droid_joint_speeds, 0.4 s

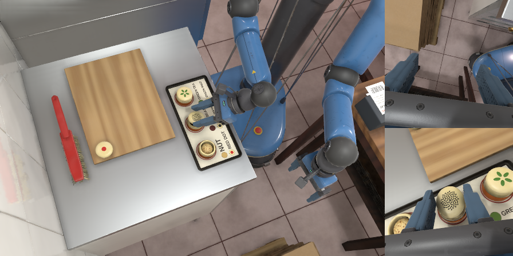R joints -43 13 84 -53 -96 -95, 516 -47 966, 52 -60 -61, -75 -66 0, 46. L joints 16 12 105 0 -109 135, 503 333 981, 12 3 -99, -49 -87 -9, 94. Torso joints 776. Base. Camera 955 122 1986, -36 -14 -92, -58 81 10

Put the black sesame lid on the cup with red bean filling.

[0.00, 0.00, -0.02, 0.00, 0.00, 0.01, 0.52, 0.00, 0.00, 0.00, 0.00, 0.00, 0.00, 0.00, 0.000, 0.000, 0.000, 0.000]
